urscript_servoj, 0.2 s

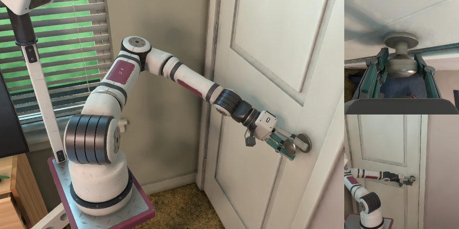R joints -55 82 -77 121 -54 -10 71, 846 -181 926, 48 -78 -39, -9 -49 87, 51. Torso joints 371. Camera 172 -593 1560, 41 70 -59, 86 -50 0
servoj([-0.9627, 1.4388, -1.3470, 2.1090, -0.9352, -0.1763, 1.2416])
rq_move(146)
set_torso([0.371])

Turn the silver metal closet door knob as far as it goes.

servoj([-0.9133, 1.3112, -1.3333, 2.1255, -0.9476, -0.2686, 1.2347])
rq_move(167)
